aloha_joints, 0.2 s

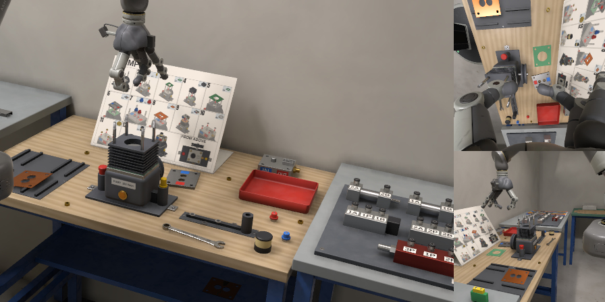R joints -2 26 -5 90 -19 77 -29, 634 -13 1057, 0 0 -100, 100 8 0, 35, tips 0 -33 160, 30 124 157, 0 25 159, -30 123 158. Torso joints 748. Base. Camera -695 -1052 1596, 81 44 -39, 51 -86 9
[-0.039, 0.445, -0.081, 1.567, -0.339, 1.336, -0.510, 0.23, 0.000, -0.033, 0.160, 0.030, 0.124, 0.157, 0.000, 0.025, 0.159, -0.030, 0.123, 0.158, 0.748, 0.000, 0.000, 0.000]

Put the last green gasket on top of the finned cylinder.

[0.000, 0.477, -0.002, 1.524, -0.382, 1.348, -0.848, 0.23, 0.000, -0.032, 0.157, 0.030, 0.124, 0.157, 0.000, 0.028, 0.160, -0.030, 0.125, 0.157, 0.747, 0.000, 0.000, 0.000]
